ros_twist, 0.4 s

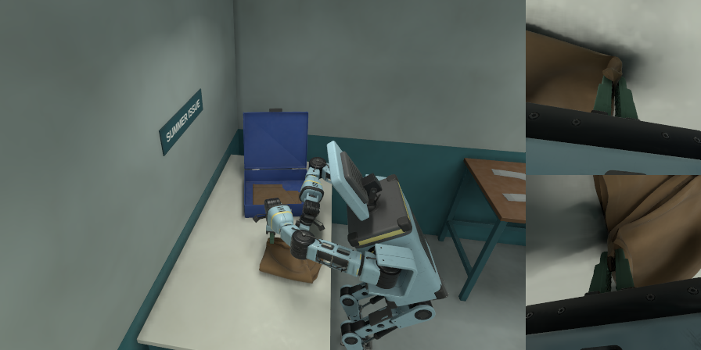R 423 -71 45, 23 26 -94, 1 96 27, 8. L 555 -67 47, -3 14 -99, -1 -99 -14, 7. Base. Camera 399 1202 1292, 13 -82 -55, -99 -16 1

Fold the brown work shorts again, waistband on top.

right_twist: {linear: {x: -0.003, y: -0.011, z: -0.021}, angular: {x: 0.02, y: 0.01, z: 0.00}}
right_gripper: {position: 0.005}
left_twist: {linear: {x: -0.002, y: -0.018, z: -0.022}, angular: {x: -0.03, y: 0.00, z: 0.00}}
left_gripper: {position: 0.004}
cmd_vel: {linear: {x: 0.000, y: 0.000}, angular: {z: 0.000}}
